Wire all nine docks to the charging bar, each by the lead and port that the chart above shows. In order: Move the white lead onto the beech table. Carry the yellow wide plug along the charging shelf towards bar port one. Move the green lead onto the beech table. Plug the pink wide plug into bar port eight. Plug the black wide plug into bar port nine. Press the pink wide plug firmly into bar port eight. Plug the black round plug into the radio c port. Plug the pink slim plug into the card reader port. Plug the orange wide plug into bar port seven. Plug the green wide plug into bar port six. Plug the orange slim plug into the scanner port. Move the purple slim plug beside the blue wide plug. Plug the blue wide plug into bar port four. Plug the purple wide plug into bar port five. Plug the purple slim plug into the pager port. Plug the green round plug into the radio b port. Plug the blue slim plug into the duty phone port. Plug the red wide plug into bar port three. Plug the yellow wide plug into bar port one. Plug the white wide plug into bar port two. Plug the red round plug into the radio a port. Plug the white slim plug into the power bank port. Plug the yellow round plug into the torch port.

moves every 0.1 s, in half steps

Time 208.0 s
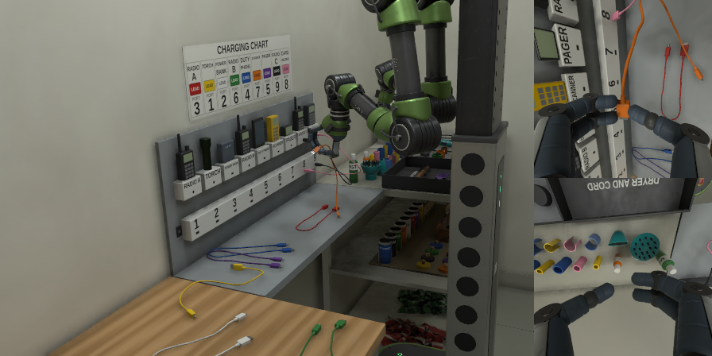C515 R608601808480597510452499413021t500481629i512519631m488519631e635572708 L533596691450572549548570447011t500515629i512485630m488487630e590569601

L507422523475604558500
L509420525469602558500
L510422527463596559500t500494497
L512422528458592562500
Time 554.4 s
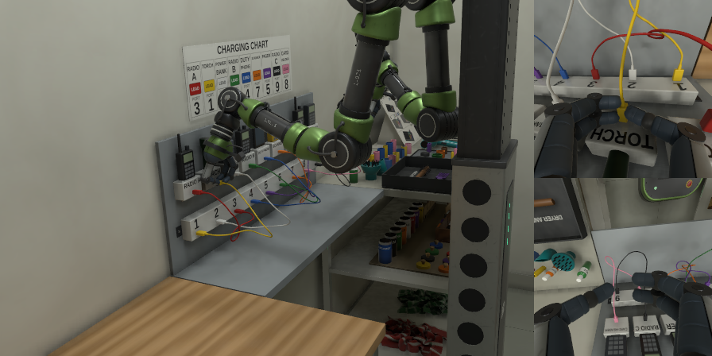C515 R584585735480597511451500413021t500481630i512519630m488518630e619572645 L459602624492596528437517424004t500510627i512490629m488489631e541570574

L502500500
L505500497
hold
hold
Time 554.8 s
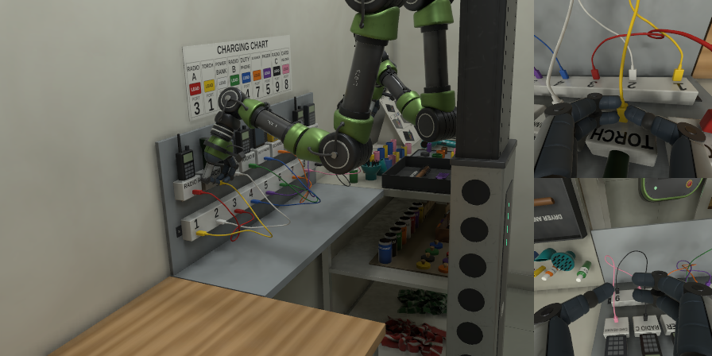C515 R583585735480597511451500413021t500481630i512519630m488518630e619572645 L459602624492596528437517424004t500510627i512490629m488489631e542570573

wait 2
L502500500t500486491i500511494m500514491
L500500500t500495496i500503497m500506495
Lt500505501i500495500m500496498
Lt500509502i500492501m500493499
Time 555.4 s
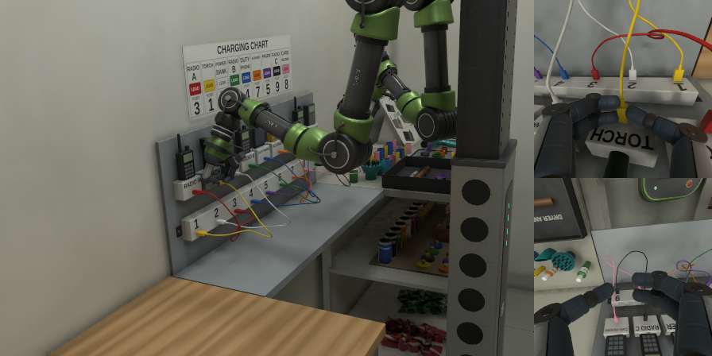C515 R583585735480597511451500413021t500481630i512519630m488518630e619572645 L459602624492596528437517424008t500513627i512487629m488487630e542570573

L502498500500500502500t500510503i500492502m500492500
L502496498501500504500
L505492495504500507500t500502501i500498501m500498501
L509486492506500509500
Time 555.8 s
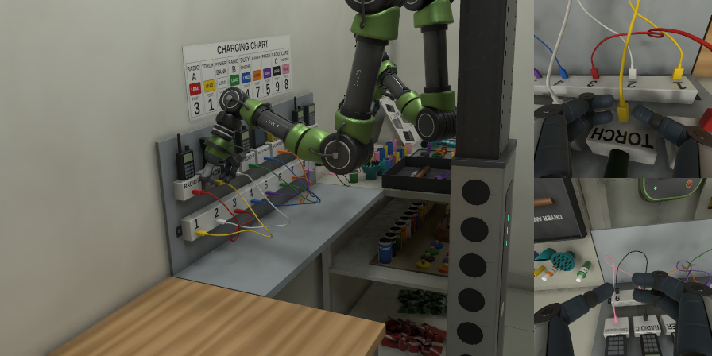C515 R583585735480597511451500413021t500481630i512519630m488518630e619572645 L459602624490595529437516424023t500521630i512481631m488481631e543571573

L514476487509500512500m500501500
L517470482510500516500
L520468479510500520500
L522470479510500520500
